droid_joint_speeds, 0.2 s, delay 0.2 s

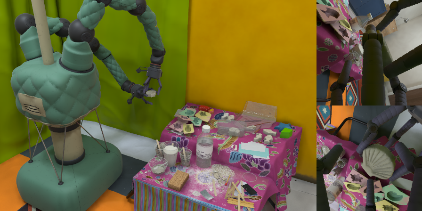R joints 26 19 68 57 -29 52 39, 381 -327 262, -35 7 -93, 62 76 -18, 90. L joints -14 107 16 39 79 73 -65, 394 -329 227, -32 -95 0, 0 0 100, 74. Torso joints 26. Camera -949 -1107 948, 79 43 -45, 47 -88 -1

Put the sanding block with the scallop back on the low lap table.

[-0.04, -0.43, -0.08, 0.25, 0.12, 0.22, -0.01, 0.12, 0.00, 0.00, 0.00, 0.00, 0.00, 0.00, 0.00, 0.67, 0.000]
